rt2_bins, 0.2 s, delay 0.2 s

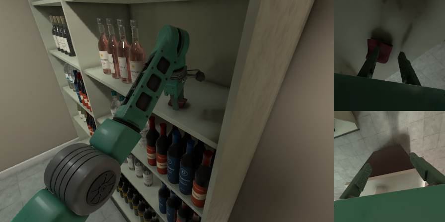R 316 -253 968, 0 0 -100, 0 -100 0, 104. L 678 427 1297, 30 12 -95, -87 -37 -32, 48. Base. Head 46 32. Camera 263 64 1600, 59 61 -52, 72 -70 0

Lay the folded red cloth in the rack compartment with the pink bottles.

0 128 128 128 128 128 128 0 98 129 138 132 118 128 138 128 128 128 128 128
